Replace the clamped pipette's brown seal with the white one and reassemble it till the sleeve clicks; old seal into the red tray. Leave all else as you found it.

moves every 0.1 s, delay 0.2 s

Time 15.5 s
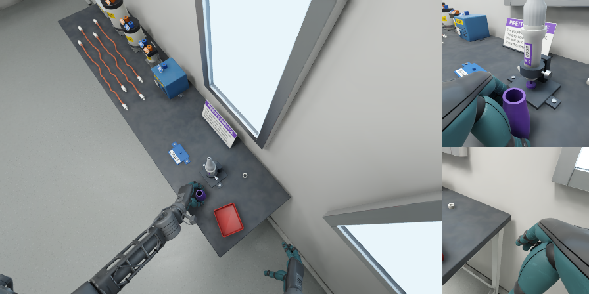C569 R547721228468591528565500576096t515488623i521606624m504606625r487607622e559620127 L475735284549587508516500401040t515484625i525430626m507428625r490457556e406645199

Lm500498500r500500505
Lm500501500r500500504
hold
hold
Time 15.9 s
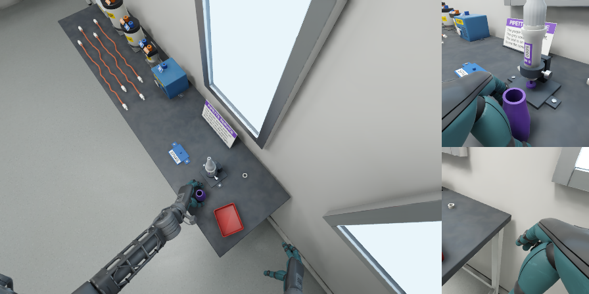C569 R547721228468591528565500576096t515488623i521606624m504606625r487607622e559620127 L475735284549587508516500401056t515488625i524419626m507416625r490460564e406645199

L497479500
L494458500m500501500
L492449500500504501500
L495451500500510502500
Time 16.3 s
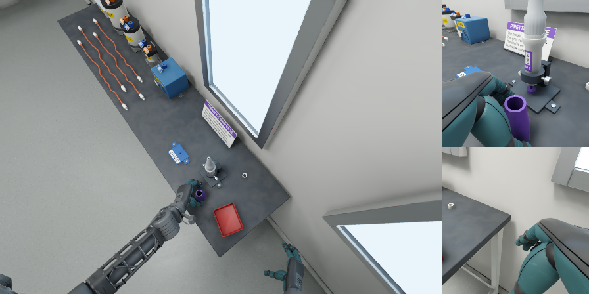C569 R547720228468591528565500576096t515488623i521606624m504606625r487607622e559620127 L474729284549587509516500401055t515488625i524418626m507418625r490460566e404644198

L501457503500524504500t500495499i500502499m500502499e446481545
L505463505501537507500t500497500i500503500m500503500e447477566
L506466506502543508500t500495500m500503500e455473576
L507469505503544508500t500500501m500501500e467471576
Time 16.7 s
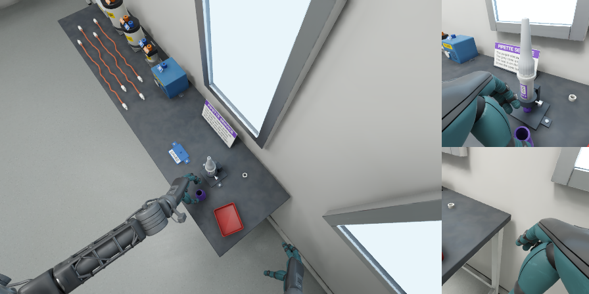C569 R547720228468591527565500576096t515488623i521606624m504606625r487607622e559620127 L473710285546589497492500400051t515485624i524420625m507420625r490460566e384637207

L507471504504544507500t500501500e480472569
L506471505506545506500e490473562
L507471505507545505500e498475557
L507470505508546505500e505481550
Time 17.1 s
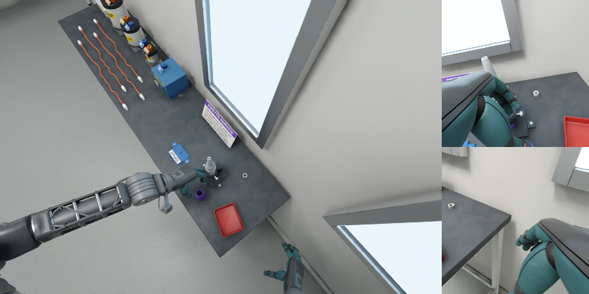C569 R547721228468591528565500576096t515488623i521606624m504606625r487607622e559620127 L475695286523594476428500431049t515485625i524421626m507421625r490460566e369623243

L507469505509548504500e512489542
L507471505509551502500
L508473507509554500500
L509478510508555499500
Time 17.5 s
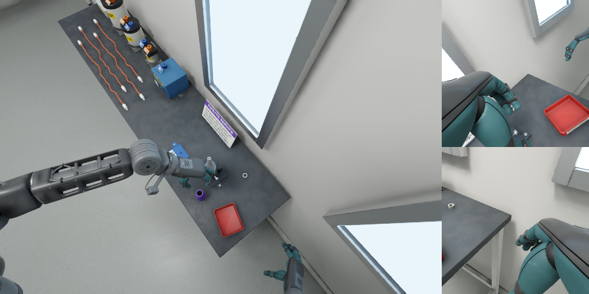C569 R547721228468591528565500576096t515488623i521606624m504606625r487607622e559620127 L476683288501598479400499494049t515485624i524421626m507421625r490460566e373617262

L510483512507555498500
L510489513505556497500
L510495515504556497500
L510498517503556497500e552495535
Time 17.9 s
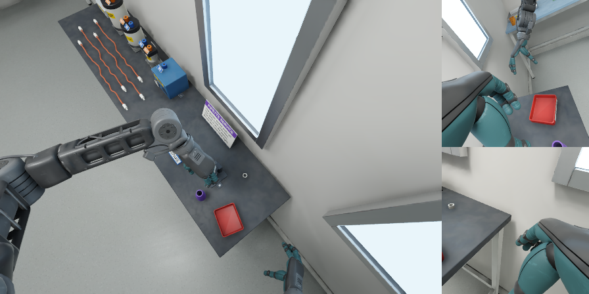C569 R547720228468591528565500576096t515488623i521606624m504606625r487607622e559620127 L479676292493599490420500561049t515485624i524421626m507421625r490460566e384619273

L510499517503556497500e552490532
L510499517502555497500e550488528
L510500516501555497500e546476529
L510499516500556497500e543460532
